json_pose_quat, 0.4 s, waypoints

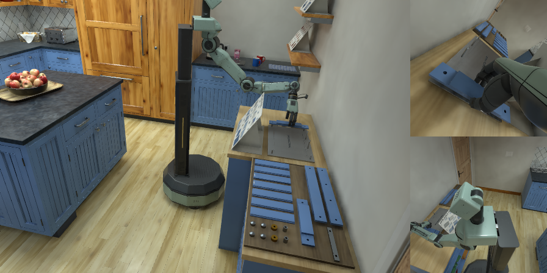R 651 -385 65, -3 -1 -100, -32 -95 2, 44, tips 20 26 149, 32 88 150, 8 89 150, -14 52 67. Base. Camera -208 -2141 912, 12 87 -48, 99 -10 6
{"arm": {"position": [0.651, -0.385, 0.065], "rotation": [0.006, 0.986, -0.163, -0.014], "gripper": 0.044, "thumb": [0.020, 0.026, 0.149], "index": [0.032, 0.088, 0.150], "middle": [0.008, 0.089, 0.150], "ring": [-0.014, 0.052, 0.067]}, "base": [0.000, 0.000, 0.000]}

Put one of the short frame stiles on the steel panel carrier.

{"arm": {"position": [0.649, -0.384, 0.063], "gripper": 0.029, "thumb": [0.023, 0.060, 0.138], "index": [0.030, 0.070, 0.146], "middle": [0.007, 0.070, 0.144]}}
